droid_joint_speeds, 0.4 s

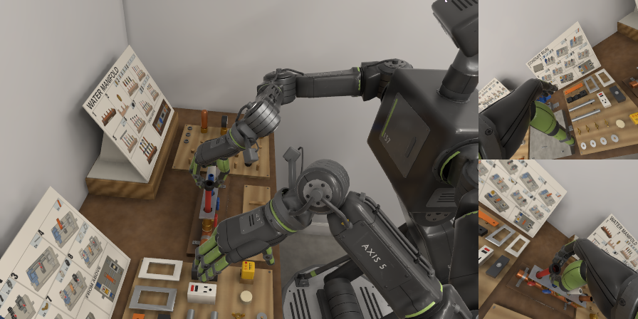R joints 79 10 -73 88 40 -96 75, 560 14 1028, 2 -1 -100, 99 -13 2, 20, tips 16 29 124, 24 64 125, 6 64 125, -10 43 56, -22 42 51. L joints 74 59 -50 107 64 -90 39, 519 299 1112, 0 0 -100, -100 0 0, 96, tips 15 12 123, 21 -106 124, 4 -106 125, -13 -107 122, -28 -104 102. Torso joints 451. Base. Camera 584 650 1635, -11 -76 -64, -99 8 8

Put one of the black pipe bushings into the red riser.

[-0.02, 0.00, -0.01, 0.00, -0.02, 0.02, 0.01, 0.94, 0.000, 0.000, 0.000, 0.000, 0.000, 0.000, 0.000, 0.000, 0.000, 0.000, 0.000, 0.000, 0.000, 0.000, 0.000, 0.00, 0.00, 0.00, 0.00, 0.00, 0.00, 0.00, 0.00, 0.000, 0.000, 0.000, 0.000, 0.000, 0.000, 0.000, 0.000, 0.000, 0.000, 0.000, 0.000, 0.000, 0.000, 0.000, 0.000, 0.000, 0.000, 0.000]
